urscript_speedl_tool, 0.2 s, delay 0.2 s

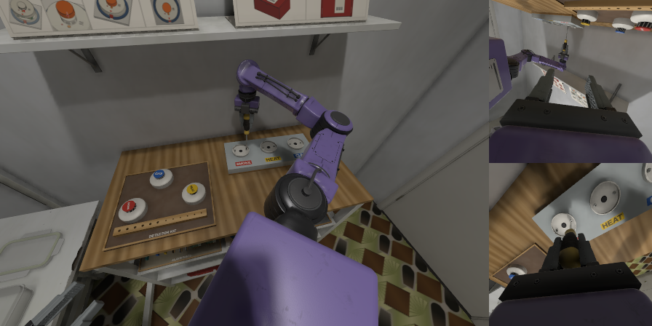R 11 437 612, 0 100 0, 98 0 -20, 30. L -344 454 10, 46 6 89, -89 1 46, 60. Base. Head -62 49. Camera 648, 0 76 66, 100 0 0

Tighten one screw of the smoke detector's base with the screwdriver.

speedl(in_tool([-0.005, -0.009, 0.003, 0.00, -0.01, -1.89]), a=5) # right
rq_move(199) # right
speedl(in_tool([0.000, 0.000, 0.000, 0.00, 0.00, 0.00]), a=5) # left
rq_move(91) # left
set_base([0.000, 0.000, 0.00])
set_head([0.00, 0.00])
